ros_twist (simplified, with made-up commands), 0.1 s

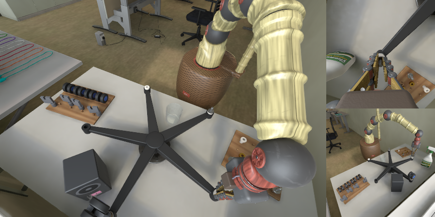R 639 454 163, 0 0 -100, -68 -73 0, 10. Base. Camera 851 361 679, -48 -41 -78, -70 71 6

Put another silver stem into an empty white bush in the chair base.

twist: {linear: {x: 0.004, y: 0.004, z: -0.032}, angular: {x: 0.00, y: 0.00, z: 0.00}}
gripper: {position: 0.000}
cmd_vel: {linear: {x: 0.000, y: 0.000}, angular: {z: 0.00}}
